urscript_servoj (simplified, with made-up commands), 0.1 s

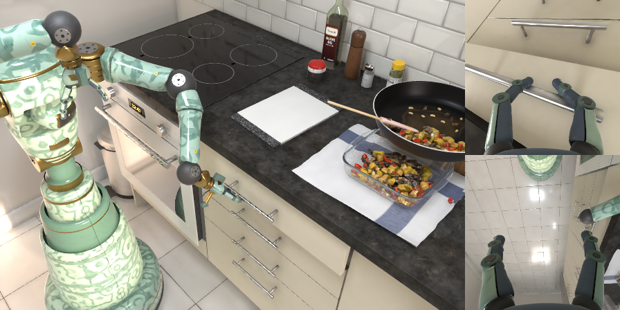R joints 143 14 -102 81 135 -98 -25, 358 8 411, 0 0 -100, 0 100 0, 83, tips 0 -50 96, 0 49 97. L joints 89 38 -124 80 41 -71 60, 506 308 26, 42 61 -68, -91 27 -31, 21, tips 0 16 97, 0 -16 98. Torso joints 334. Camera 1134 -261 907, -57 51 -65, 68 74 -2
right: servoj([2.4904, 0.2382, -1.7861, 1.4080, 2.3499, -1.7097, -0.4352])
right: rq_move(0)
right: set_thumb([0.000, -0.050, 0.096])
right: set_index([0.000, 0.049, 0.097])
left: servoj([1.5594, 0.6677, -2.1623, 1.4002, 0.7122, -1.2316, 1.0423])
left: rq_move(190)
left: set_thumb([0.000, 0.016, 0.097])
left: set_index([0.000, -0.016, 0.098])
set_torso([0.334])

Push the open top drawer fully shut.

right: servoj([2.4879, 0.2390, -1.7874, 1.4118, 2.3484, -1.7060, -0.4341])
left: servoj([1.5324, 0.7120, -2.1207, 1.3804, 0.6815, -1.2078, 0.9948])
left: rq_move(191)
left: set_thumb([0.000, 0.016, 0.096])
left: set_index([0.000, -0.016, 0.097])
set_torso([0.335])
